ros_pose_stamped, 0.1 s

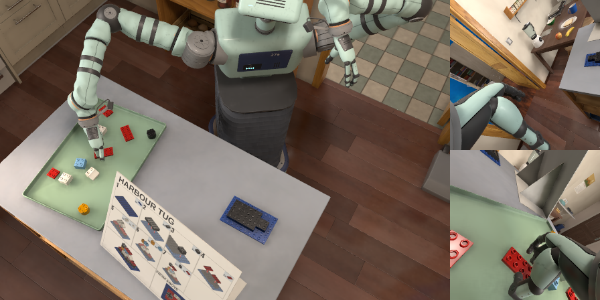R 377 -594 15, 0 0 -100, 99 11 0, 26, tips 13 13 90, 13 66 91, 5 37 62. L 382 157 334, 0 0 -100, -91 -42 0, 81, tips 13 10 103, 18 -89 104, 3 -90 105. Base. Camera 1121 -257 1199, -51 6 -86, 11 99 0
right_pose: {position: {x: 0.3772, y: -0.5941, z: 0.0151}, orientation: {x: 0.667, y: 0.745, z: 0.000, w: 0.000}}
right_gripper: {position: 0.0263}
right_thumb: {thumb_x: 0.0133, thumb_y: 0.0125, thumb_z: 0.0904}
right_index: {index_x: 0.0132, index_y: 0.0663, index_z: 0.0912}
right_middle: {middle_x: 0.0053, middle_y: 0.0366, middle_z: 0.0624}
left_pose: {position: {x: 0.3822, y: 0.1575, z: 0.3342}, orientation: {x: 0.842, y: -0.539, z: 0.000, w: 0.000}}
left_gripper: {position: 0.0806}
left_thumb: {thumb_x: 0.0128, thumb_y: 0.0103, thumb_z: 0.1033}
left_index: {index_x: 0.0178, index_y: -0.0890, index_z: 0.1043}
left_middle: {middle_x: 0.0035, middle_y: -0.0895, middle_z: 0.1052}
base: {forward: 0.0000, left: 0.0000, turn_left: 0.000}

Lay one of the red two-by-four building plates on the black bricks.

right_pose: {position: {x: 0.3777, y: -0.5938, z: 0.0040}, orientation: {x: 0.661, y: 0.751, z: -0.001, w: -0.001}}
right_gripper: {position: 0.0262}
right_thumb: {thumb_x: 0.0133, thumb_y: 0.0124, thumb_z: 0.0904}
right_middle: {middle_x: 0.0053, middle_y: 0.0366, middle_z: 0.0625}
left_pose: {position: {x: 0.3819, y: 0.1576, z: 0.3343}, orientation: {x: 0.842, y: -0.539, z: 0.001, w: 0.001}}
left_thumb: {thumb_x: 0.0127, thumb_y: 0.0103, thumb_z: 0.1033}
